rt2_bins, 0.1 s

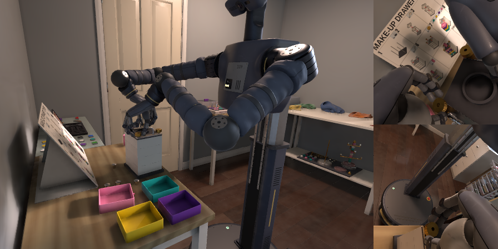R 428 -217 194, 0 1 -100, -93 37 0, 21, tips 15 28 125, 24 64 125, 6 63 125, -10 41 65, -21 39 59. L 493 -86 193, 0 -1 -100, -93 38 0, 23, tips 15 -28 124, 24 -66 125, 6 -66 125, -10 -40 65, -22 -39 59. Base. Camera 649 680 437, -41 -87 -26, -91 42 3

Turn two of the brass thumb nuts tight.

0 128 128 128 128 128 111 240 128 132 127 127 127 128 128 127 127 128 128 127 128 128 126 128 128 128 129 129 110 203 128 128 128 127 126 128 128 126 128 128 128 128 128 128 128 128 128 128
